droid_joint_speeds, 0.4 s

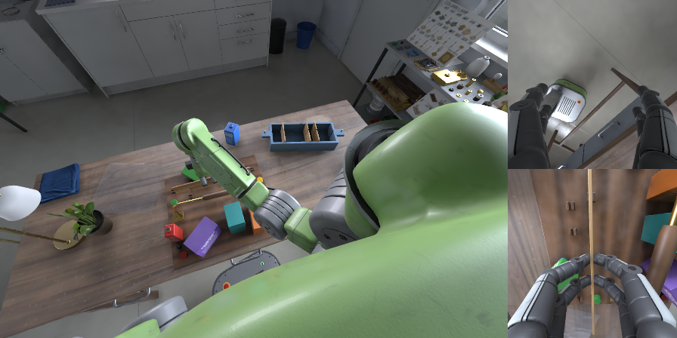R joints -20 -15 66 60 122 146 -26, 465 -55 116, 0 0 -100, -98 21 0, 0, tips 19 -7 146, 18 6 146, -18 6 145, -18 -7 145. L joints 93 -22 79 51 126 140 -120, 63 598 124, 0 0 -100, 89 45 0, 126, tips 18 74 147, 18 -74 147, -18 -74 147, -18 74 147. Torso joints 801. Base. Head -30 60. Camera 90 -31 771, 43 -25 -87, -50 -87 0

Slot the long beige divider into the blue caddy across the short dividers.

[0.35, -0.20, 0.34, -0.07, -0.14, 0.17, -0.40, 1.00, 0.000, 0.000, 0.000, 0.000, 0.000, 0.000, 0.000, 0.000, 0.000, 0.000, 0.000, 0.000, 0.00, 0.00, 0.00, 0.00, 0.00, 0.00, 0.00, 0.00, 0.000, 0.000, 0.000, 0.000, 0.000, 0.000, 0.000, 0.000, 0.000, 0.000, 0.000, 0.000, 0.000, 0.000, 0.000, 0.000, 0.00, 0.00]
